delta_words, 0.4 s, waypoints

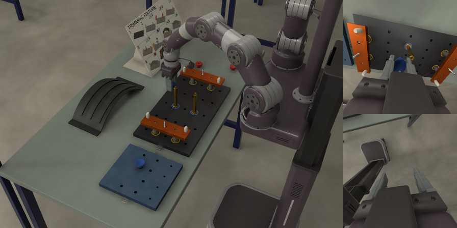R 584 1019 1581, 0 100 1, 46 -1 89, 74. L -1 1143 1372, -1 100 0, 45 1 89, 31. Base. Camera 1320, 0 69 72, 100 0 0

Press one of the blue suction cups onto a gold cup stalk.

R near 1 tipaway 0 L right 21 down 3 away 35 tipaway 0 close 2 B500499500
